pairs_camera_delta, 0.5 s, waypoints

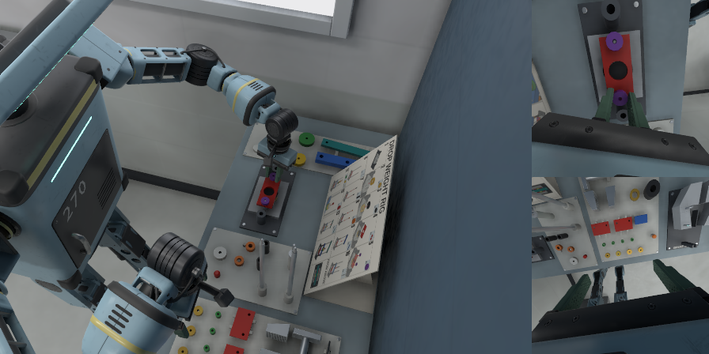R -148 256 886, -1 58 81, -22 79 -57, 110. L 23 -4 1370, -10 68 72, -82 -47 33, 24. Base. Camera 1182, 1 -58 -81

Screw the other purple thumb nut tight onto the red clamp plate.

R: position x=+0 y=+0 z=+0 | L: position x=-1 y=-2 z=-1 grip=-12 | base forward=+0 left=+0 turn_left=+0.0
